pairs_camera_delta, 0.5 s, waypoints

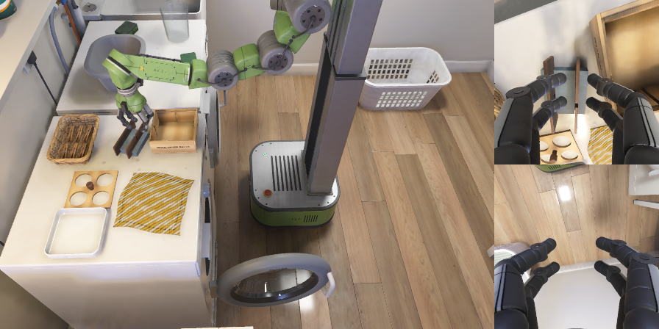R 222 -671 1926, 0 58 81, -99 -12 9, 50, tips 18 -33 146, 18 33 147, -18 33 147, -18 -33 146. L -376 -141 1356, 0 61 79, 96 22 -17, 26, tips 18 21 147, 18 -21 147, -18 -21 147, -18 22 147. Base. Camera 1914, 0 -61 -79

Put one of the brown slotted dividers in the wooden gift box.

R: position x=+0 y=+0 z=+0 rotation rx=+0.1 ry=+0.0 rz=+0.0 grip=+1 thumb thumb_x=+0 thumb_y=+0 thumb_z=+0 index index_x=+0 index_y=+0 index_z=+0 middle middle_x=+0 middle_y=+0 middle_z=+0 ring ring_x=+0 ring_y=-1 ring_z=+1 | L: position x=+0 y=+15 z=+17 rotation rx=+0.0 ry=-0.1 rz=+0.1 grip=-18 thumb thumb_x=+0 thumb_y=-10 thumb_z=+0 index index_x=+0 index_y=+9 index_z=+0 middle middle_x=+0 middle_y=+9 middle_z=+0 ring ring_x=+0 ring_y=-9 ring_z=+0 | base forward=+0 left=+0 turn_left=+0.0
